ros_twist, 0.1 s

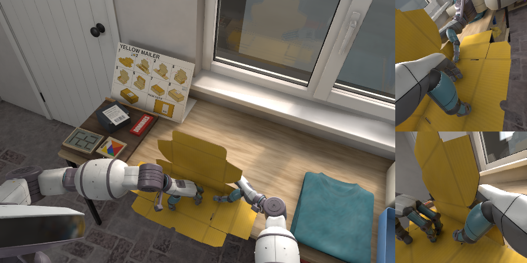R 750 -133 797, -25 81 -53, 84 46 30, 51, tips 21 22 153, 30 94 154, 6 93 154. L 639 -45 783, 3 1 -100, -71 71 -1, 78, tips 21 -10 153, 30 -107 155, 6 -108 155. Base. Camera 101 -324 1895, 61 27 -75, 43 -90 3

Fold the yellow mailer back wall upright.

right_twist: {linear: {x: 0.005, y: -0.003, z: -0.055}, angular: {x: 0.00, y: 0.00, z: 0.00}}
right_gripper: {position: 0.051}
right_thumb: {thumb_x: 0.000, thumb_y: 0.000, thumb_z: 0.000}
right_index: {index_x: 0.000, index_y: 0.000, index_z: 0.000}
right_middle: {middle_x: 0.000, middle_y: 0.000, middle_z: 0.000}
left_twist: {linear: {x: 0.000, y: 0.000, z: 0.000}, angular: {x: 0.00, y: 0.00, z: 0.00}}
left_gripper: {position: 0.083}
left_thumb: {thumb_x: 0.000, thumb_y: 0.000, thumb_z: 0.000}
left_index: {index_x: 0.000, index_y: 0.000, index_z: 0.000}
left_middle: {middle_x: 0.000, middle_y: 0.000, middle_z: 0.000}
cmd_vel: {linear: {x: 0.000, y: 0.000}, angular: {z: 0.00}}
